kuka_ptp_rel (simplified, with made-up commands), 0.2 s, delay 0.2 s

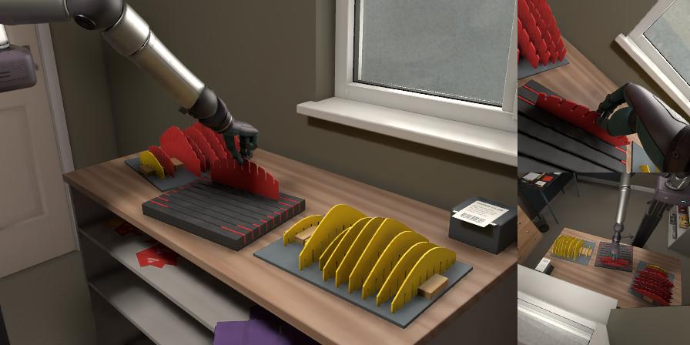R joints 68 90 45 80 14 -1 -94, 576 -261 129, 14 1 -99, 98 12 14, 0, tips 14 41 124, 23 54 125, 6 55 125, -10 43 56, -22 42 51. Torso joints 931. Base. Camera -291 -1329 632, 61 70 -37, 75 -67 -4

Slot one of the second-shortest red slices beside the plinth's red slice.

PTP_REL {A1 0.03, A2 1.36, A3 0.18, A4 -0.95, A5 -0.62, A6 0.00, A7 -0.37}
